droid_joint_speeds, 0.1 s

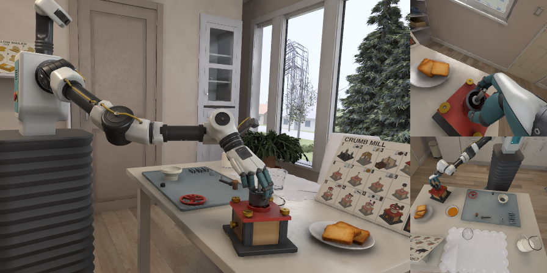R joints 30 55 50 15 -66 83, 402 -799 894, 29 -6 -96, -21 -98 0, 48, tips 16 13 124, 24 77 125, 6 77 125, -10 42 56, -22 42 51. Torso joints 327. Base. Camera -199 -1315 1143, 61 78 -12, 79 -61 3

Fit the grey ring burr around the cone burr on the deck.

[0.05, -0.07, -0.14, -0.07, 0.11, -0.02, 0.65, 0.000, 0.000, 0.000, 0.000, 0.000, 0.000, 0.000, 0.000, 0.000, 0.000, 0.000, 0.000, 0.000, 0.000, 0.000, 0.000, 0.000, 0.000, 0.00]
